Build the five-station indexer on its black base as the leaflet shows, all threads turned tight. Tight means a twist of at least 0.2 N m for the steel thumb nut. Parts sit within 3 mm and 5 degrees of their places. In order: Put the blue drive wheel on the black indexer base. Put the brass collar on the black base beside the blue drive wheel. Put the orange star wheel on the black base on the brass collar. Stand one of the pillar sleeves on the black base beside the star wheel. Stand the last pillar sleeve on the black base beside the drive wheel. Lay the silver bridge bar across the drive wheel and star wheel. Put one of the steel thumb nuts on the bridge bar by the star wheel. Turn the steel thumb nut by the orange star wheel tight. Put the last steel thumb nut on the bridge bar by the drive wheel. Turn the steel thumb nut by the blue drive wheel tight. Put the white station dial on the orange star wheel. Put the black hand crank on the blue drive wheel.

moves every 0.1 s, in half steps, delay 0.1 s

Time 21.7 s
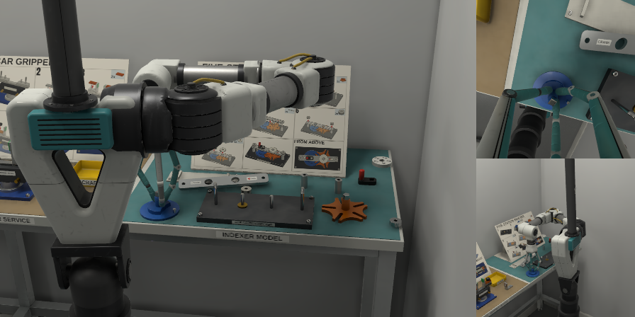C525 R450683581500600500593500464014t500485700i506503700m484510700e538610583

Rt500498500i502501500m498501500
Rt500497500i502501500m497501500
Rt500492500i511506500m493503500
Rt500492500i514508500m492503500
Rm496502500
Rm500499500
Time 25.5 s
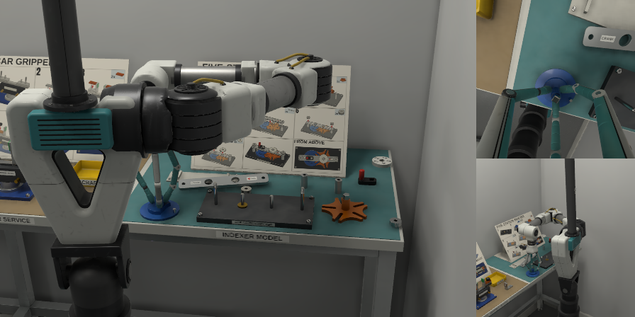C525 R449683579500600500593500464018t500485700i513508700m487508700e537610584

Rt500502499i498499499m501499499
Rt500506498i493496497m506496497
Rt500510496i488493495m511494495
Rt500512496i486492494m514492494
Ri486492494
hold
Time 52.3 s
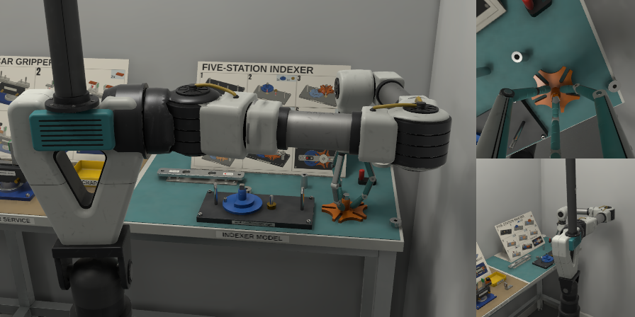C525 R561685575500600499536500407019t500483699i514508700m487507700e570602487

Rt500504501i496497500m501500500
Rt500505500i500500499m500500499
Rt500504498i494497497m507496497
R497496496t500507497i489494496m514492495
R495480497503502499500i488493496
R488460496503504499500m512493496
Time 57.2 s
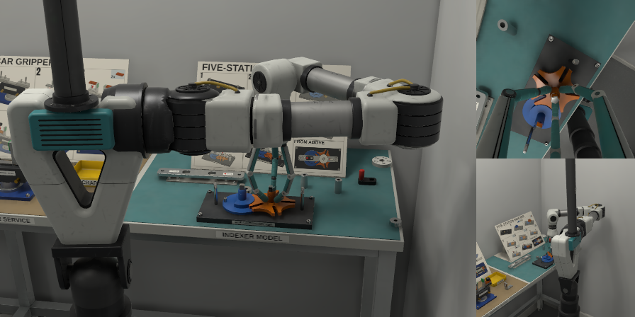C525 R517678575500600500480500402018t500484699i513508700m487507700e573601506

Rt500498500i503501500m498501500
Rt500493500i506503500m493504500
Rt500495501m494504500
Rt500497500
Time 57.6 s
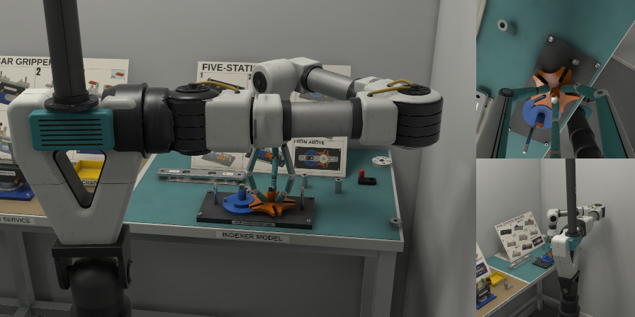C525 R517679575500600500480500402028t500479699i517510699m483509700e573601506

hold
R496486498e502506492
R496466498
R496436498
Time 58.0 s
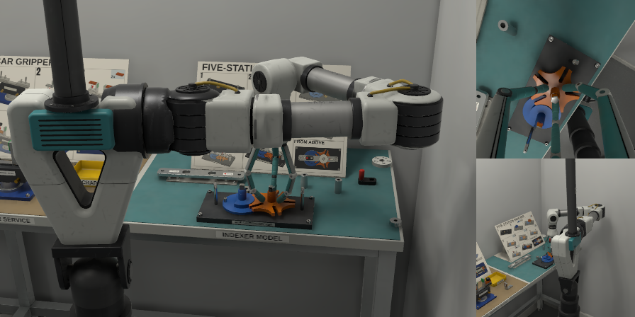C525 R517677575500600500480500402032t500478699i519511699m480511700e573602506

R498404499
R508398502t500499500i501501500
R525416512
R555450529500498500500
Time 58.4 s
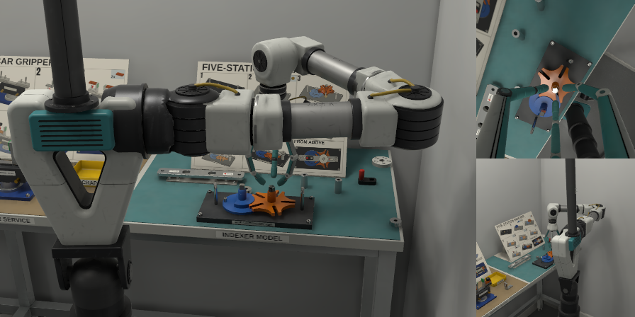C525 R517665575500600500480500402033t500477699i520511699m480511700e573602507

R591486550
R621514567501496498500
R641534576501496498500
R646546579501494498500
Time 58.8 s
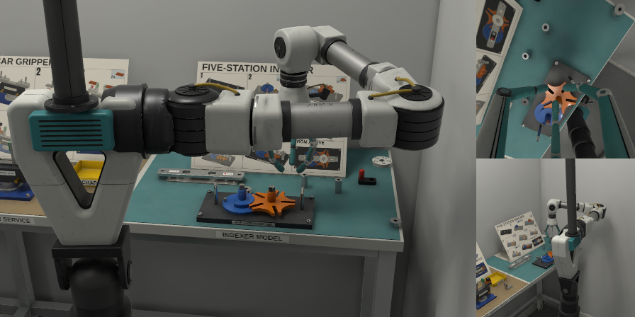C525 R531663583499600500481500402033t500477699i520512699m480511700e573601506

R647554577
R631556569501494498500
R607552555
R572540535
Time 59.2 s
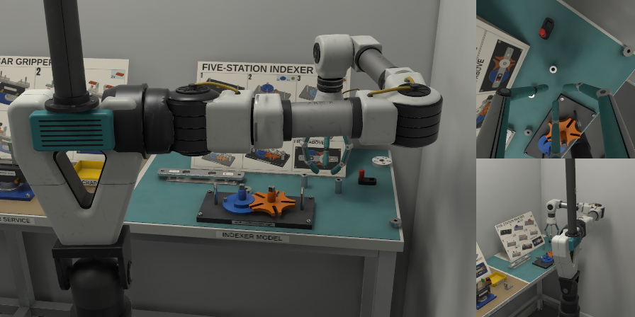C525 R555672596499600499484499401033t500477699i520512699m480511700e573602509

R539522520
hold
hold
hold
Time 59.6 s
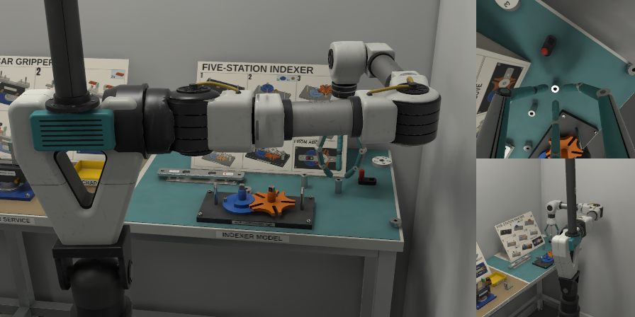C525 R560675599499600500485500401033t500477699i520512699m480511700e573602511

hold
hold
R496510498
R498522499
R498534499
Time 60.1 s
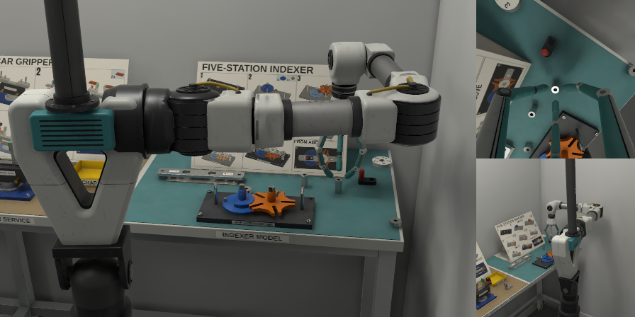C525 R560676599500600500485500401033t500477699i520512699m480511700e573602510

R498538499t500502500i498499500m503498499
R496532498t500504500i496498500m505497499
R496524498t500504500m505497500
Rt500504500i496498500m504498500
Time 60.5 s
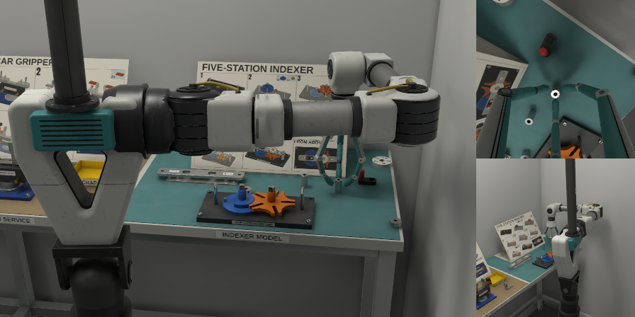C525 R560682599500600500485500401025t500480699i517510699m485509699e573602511

Rt500504500i496497500m504498500
Rt500504500i496497500m504498500
Rt500504500i496497500m504498500
Rt500504500i496498500m504498500
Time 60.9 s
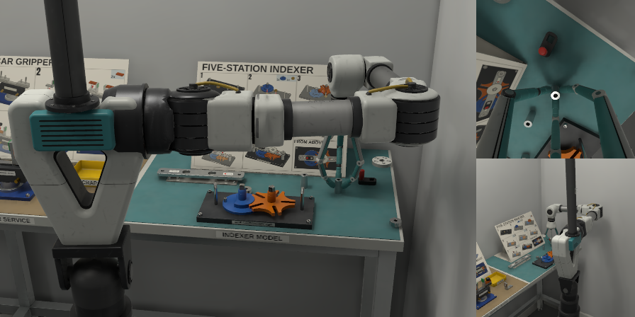C525 R560683599500600500485500401016t500485699i513507700m489507700e573602511

Rt500504500i500501500m500500499
Rt500503499i495497498m505497498
Rt500506497i490494496m510494496
R496496496t500509496i485491494m515491494
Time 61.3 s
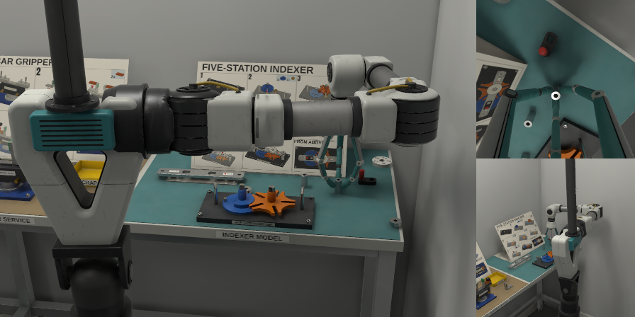C525 R560683599500600500485500401014t500486699i512507699m489506699e573602511

R488480488500496500500
R477460475500492500500
R453434450500482500500t500509497
R429416427500472500500
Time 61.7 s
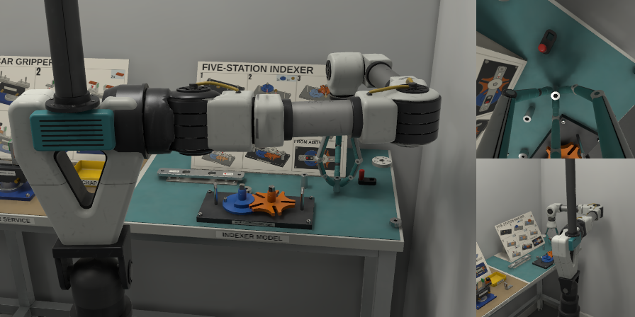C525 R557679596500600500489500401013t500487699i511506699m490506699e573601508

R408406406500464500500
R398406394500462500500
R398416394500462500500e491498433
R407434403498464499500e493498438
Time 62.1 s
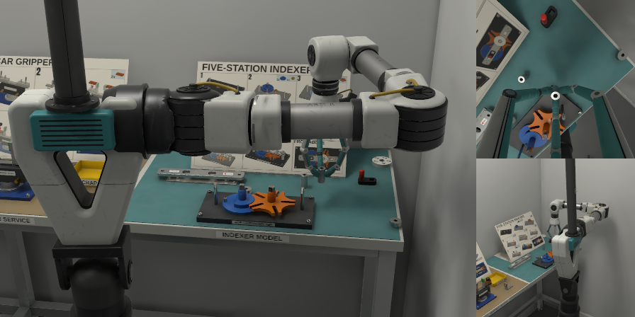C525 R545667584500600501505501400012t500487699i511506699m490506699e572599500

R431468428497474501500e494500454
R456498454497484501500e495500469
R476510477
R489508490
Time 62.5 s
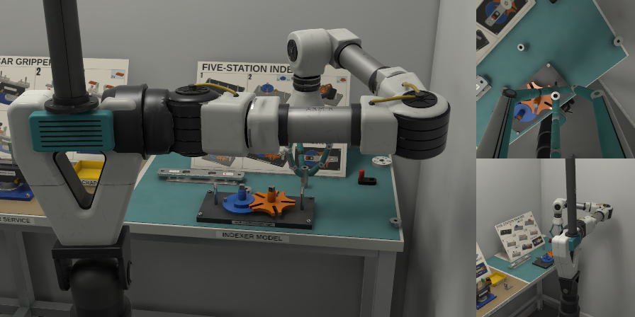C525 R535662573501600501519501402012t500487699i511506699m490506699e571599493

hold
hold
hold
R499502497
R499506497
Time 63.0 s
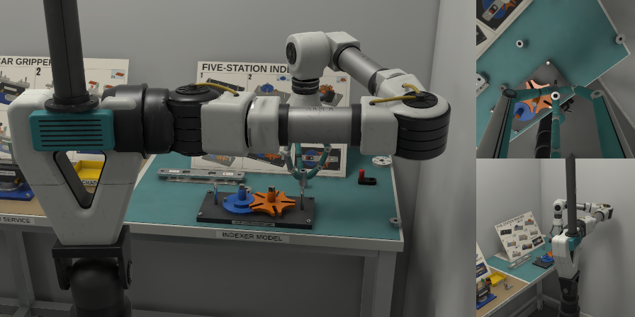C525 R534663572500600500519500402012t500487699i511506699m490506699e571599492

R499508497
R499510497
R497510496
R497508496
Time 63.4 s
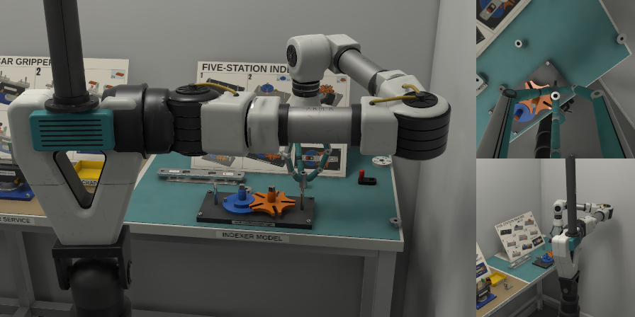C525 R535664572500600500519500402012t500487699i511506699m490506699e571599492

R496504498
R498502499
hold
R498498499
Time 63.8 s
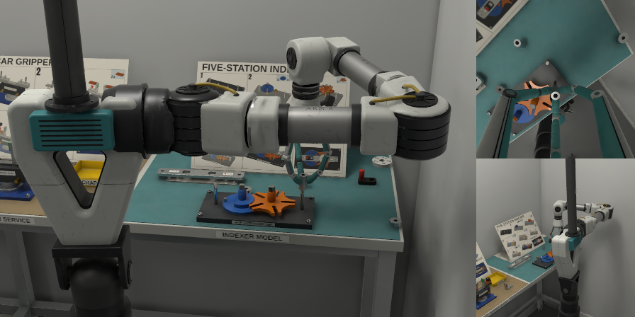C525 R535666572500600500519500402012t500487699i511506699m490506699e571599491

Ri486494494
hold
R496500498
R496510498
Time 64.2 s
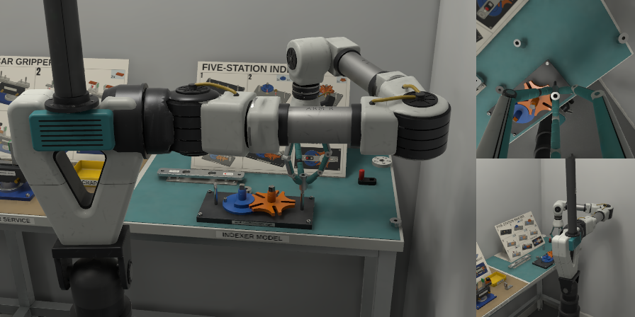C525 R535666572500600500519500402012t500487699i510507699m490506699e571599491

R496524498
R498540499
R499552497
R497558496i488492495m513491495
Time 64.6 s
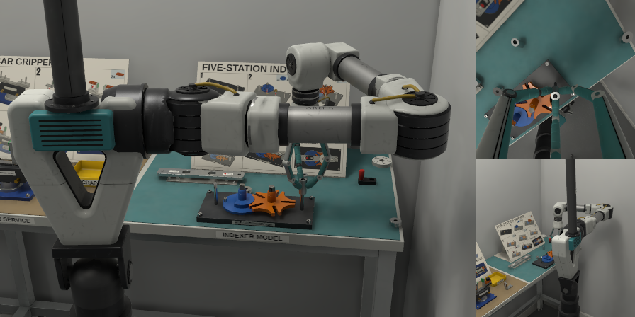C525 R535670572500600500519500402012t500487699i510508698m490506699e571599491

R499556497t500508498i491492497m510492496
R496542498t500506498i494493497m508494497
R498528499
R498514499
